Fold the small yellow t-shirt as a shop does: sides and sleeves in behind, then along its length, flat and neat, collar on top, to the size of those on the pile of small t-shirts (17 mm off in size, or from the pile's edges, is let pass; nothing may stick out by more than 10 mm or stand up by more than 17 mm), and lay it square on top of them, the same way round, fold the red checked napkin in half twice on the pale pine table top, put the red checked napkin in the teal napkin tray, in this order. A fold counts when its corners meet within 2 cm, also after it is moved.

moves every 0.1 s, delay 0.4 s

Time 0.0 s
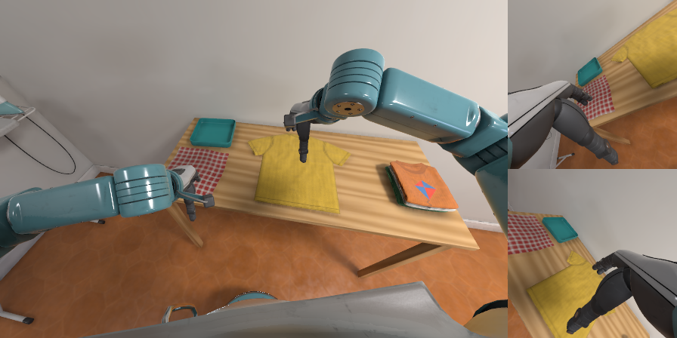C550 R528578342500600500487500599096t515488623i521606624m504606625e601550304 L460604316500600500513500401096t515512623i521394624m504394625e392567277 E493551

hold
R500502500e499506500 L500502500e501507499
R500508500e497518501 L500508500e504522496
R500516500e495530503 L500516500e506536495
R500523501e495537503 L500523500e507544495
R500529501e495540503 L500528501e507546494
R500527501e496537503 L500527501e507542495
R499524500499500500500e496533504 L500525500500500500500e506538497
R500521500e496530505 L500522500e506535499
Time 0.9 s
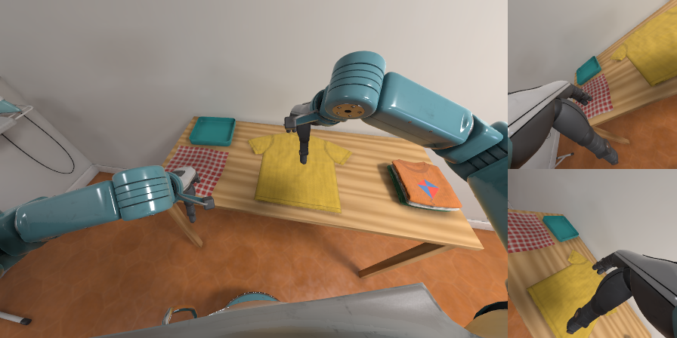C550 R529579340500600500487500599096t515488623i521606624m504606625e600554303 L461605314500600500513500401096t515512623i521394624m504394625e394573273 E493551

R500523500e496531504 L500522500e506535499
R500521500e496530504 L500520500e506534500
R500521500e496530505 L500521499e507535499
R500520500e495531505 L500521500e508536499
R500519500e494532505 L500520500e510537499
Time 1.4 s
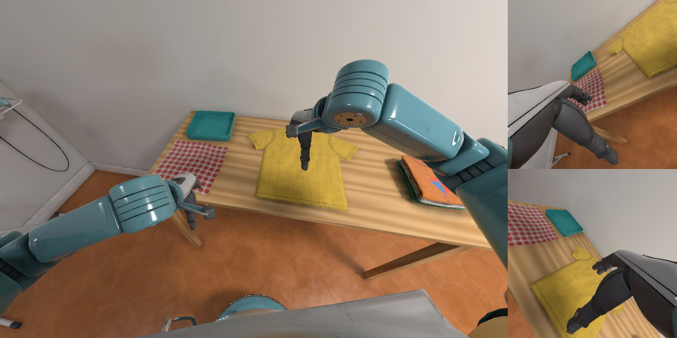C550 R529581336500600499487501599096t515488623i521606624m504606625e598560301 L461606310500600500513499401096t515512623i521394624m504394625e398582267 E493551

R500515499501500500500e493530507 L500515500e512536501
R500509499e493522506 L500508500e508524503
R500502499e494511503
hold
hold
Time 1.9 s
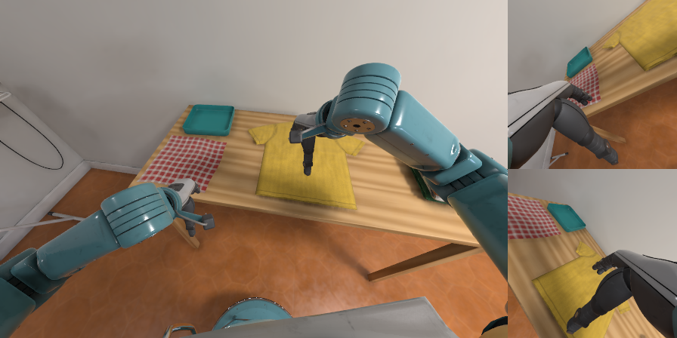C550 R529579332500600499487501599096t515488623i521606624m504606625e596566300 L461604306500600500513500401096t515512623i521394624m504394625e403590263 E493551

hold
L500501500
hold
B503501494
B508502485
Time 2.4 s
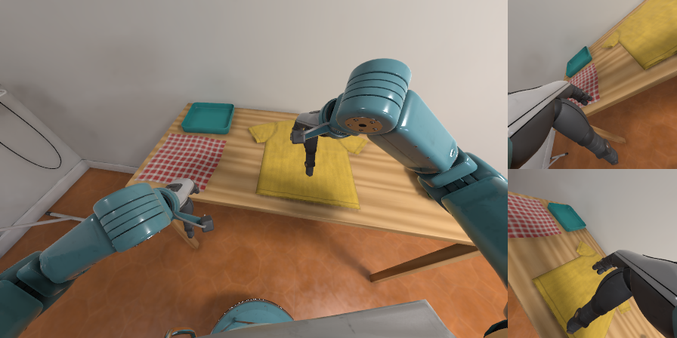C550 R530577331500600500487500599096t515488623i521606624m504606625e595567300 L462603305500600500513500401096t515512623i521394624m504394625e404591263 E493551

B513502473
B518503463
B523504453
B527505445
B531505438
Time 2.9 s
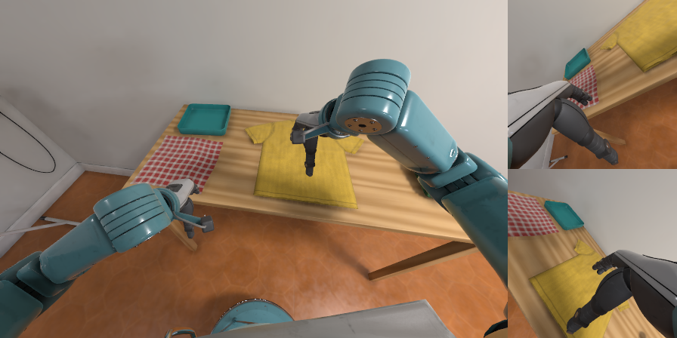C550 R530577331500600500487500599096t515488623i521606624m504606625e595567300 L462603305500600500513500401096t515512623i521394624m504394625e404591263 E493551

B534506432
B536506427
B537506424
B538505422
B538505422
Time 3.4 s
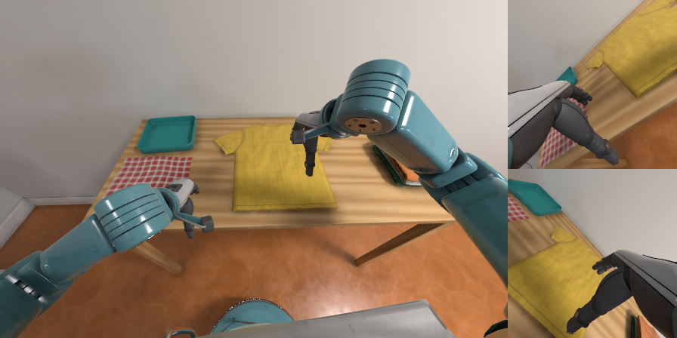C550 R530577331500600500487500599096t515488623i521606624m504606625e595567300 L462603305500600500513500401096t515512623i521394624m504394625e404591263 E493551

B537506424
B536506428
B533505433
B530505439
B526505446
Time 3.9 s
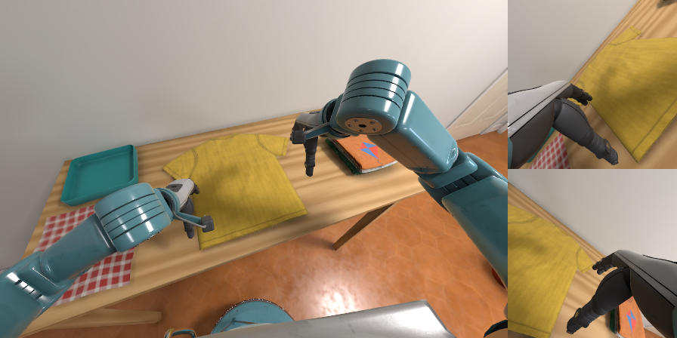C550 R530578331500600500487500599096t515488623i521606624m504606625e595567299 L462603305500600500513500401096t515512623i521394624m504394625e404591262 E493551

B522504455
B517503464
B512502475
B507501486
hold
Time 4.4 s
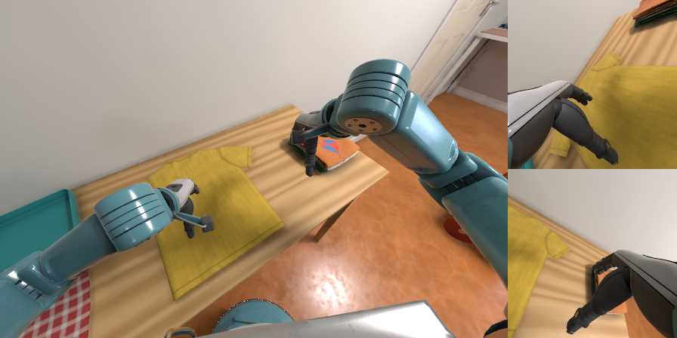C550 R530578331500600500487500599096t515488623i521606624m504606625e594567300 L462603305500600500513499401096t515512623i521394624m504394625e403591260 E493551

hold
hold
hold
hold
B498498497
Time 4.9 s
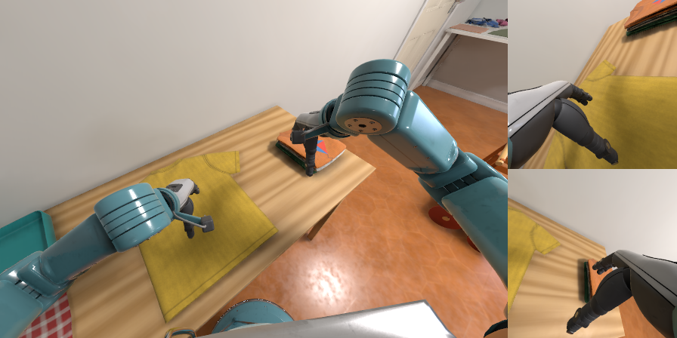C550 R530578331500600500487500599096t515488623i521606624m504606625e595567300 L462603305500600500513500401096t515512623i521394624m504394625e404591263 E493551

B492491485
B485483471
B482480466
B487485476
hold
hold
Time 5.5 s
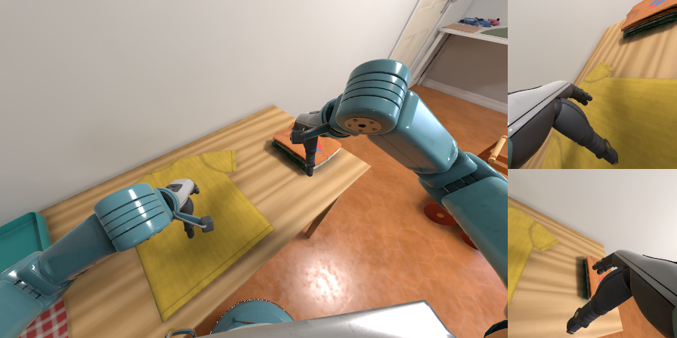C550 R530578331500600500487500599096t515488623i521606624m504606625e592567302 L462603305500600500513500401096t515512623i521394624m504394625e401591262 E493551

hold
hold
hold
hold
E501500
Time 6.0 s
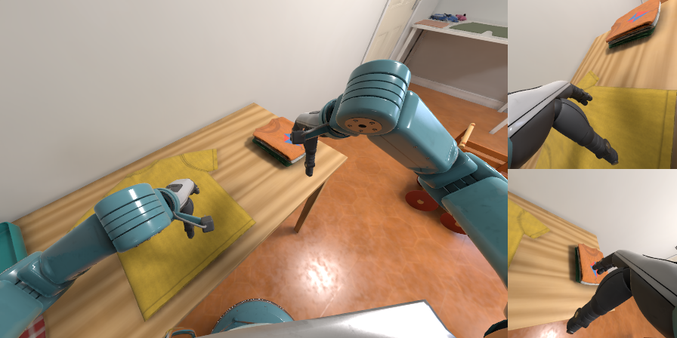C550 R530578331500600500487500599096t515488623i521606624m504606625e595567299 L462603305500600500513500401096t515512623i521394624m504394625e404591262 E493551

E517497
E545492
E575487
E592484
E588485
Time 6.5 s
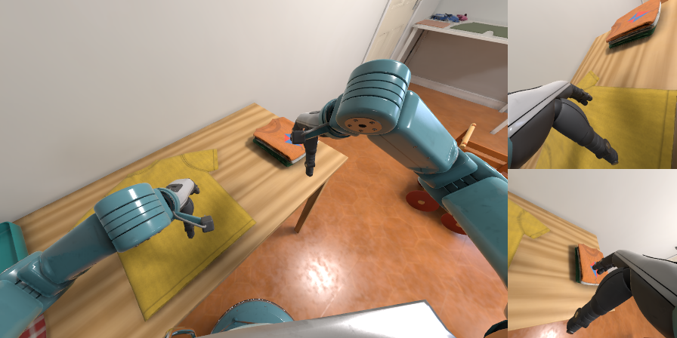C550 R533578330500600500491500600096t515488623i521606624m504606625e597567296 L464603307500600500509500400096t515512623i521394624m504394625e405591266 E495550

E563489
hold
hold
hold
hold
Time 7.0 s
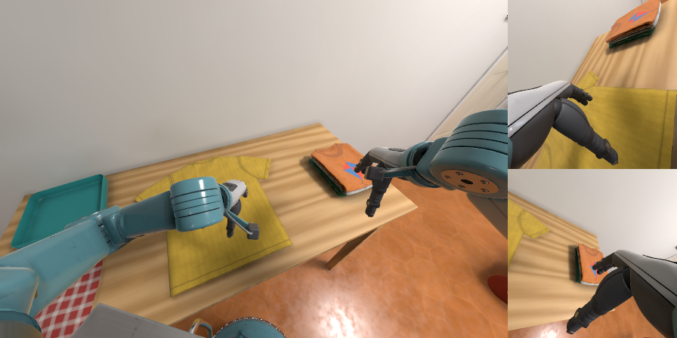C546 R567579309500600500530500595096t515488623i521606624m504606625e614568253 L495604314500600500470500405096t515512623i521394624m504394625e424592299 E517546

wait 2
R489503500500493500500t500501500i500499500m500499500e501496501 L492499506500502500500t500499500i500501500m500501500
R478505501500486500500t500506501i500494501m500493500e502493503 L484499512500504500500t500494501i500506501m500507500
R472506501500483500500t500511501i500489501m500488500e502491504 L480500515500505500500t500489501i500511501m500512500
R473507501500483500500t500515501i500486501m500488500e501492505 L480500514500505500500t500485501i500514501m500512500
R474507501500484500500t500513500i500488500m500488500e498497505 L481499514500505500500t500487500i500512500m500512500
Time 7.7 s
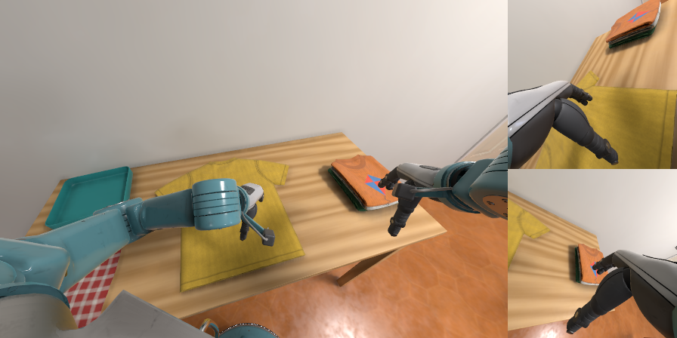C546 R569579305500600500531500595096t515488623i521605624m504606625e614568247 L498604315500600500465500406096t515512623i521395624m504394625e426591303 E520546

R473507501500484501500t500512500i500489500m500488500e494502507 L481499515500504500500t500488500i500511500m500512500
R473507502500483501500t500513500i500489500m500488500 L480499515500504500500t500487500i500511500m500512500
R473507502500483500500t500513500i500488500m500488500 L480500514500505500500t500487500i500512500m500512500
R473506501500483500500t500511500i500488500m500488500 L481499514500505500500t500489500i500512500m500512500
R473507501500483500500t500505500i500497500m500492500 L480500515500505500500t500498500i500502500m500501500
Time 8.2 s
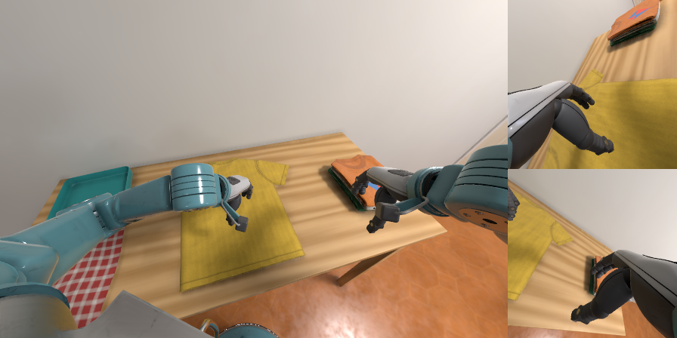C546 R557583306500600500505500600070t515505624i521589626m504591625e614565251 L489604322500600500457500410070t515495624i521411626m504410625e410585301 E520546

R474507501500484501500t500508499i500494499m500497499 L480500515500505500500t501486498i500509499m500505499
R474507501500484501500t500499500i500497500m500498500 L481499515500504500500t500499500i500503500m500504500
R473507501501483500500t500503500i500496500m500497500 L481499514501504500500t500498500m500505500
R473507501501483500500t501510498i500493499m500495499 L481500514500505500500t500494499i500505499m500502500
R473507501500484500500t500501500i500499500m500498500 L480500514500505500500t499501500i500499500m500501500
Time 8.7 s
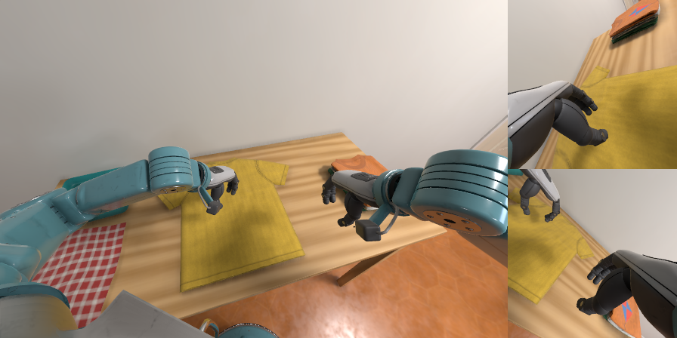C546 R542586306501600500474501597040t515519624i521575626m504574625e609568255 L478604329500600500449499414042t515481624i521425626m504423625e395576297 E520546

R473507501500484500500t500507499i500495499m500497500 L480500515500505500500i500499500
R473507501500483500500t499496501i500503501m500501501 L480499515500505500500
R474506502500483501500 L481499515500505499500
R474507502500483501500 L481499514500504500500
R473507500500484500500i500501500 L480500514500504500500
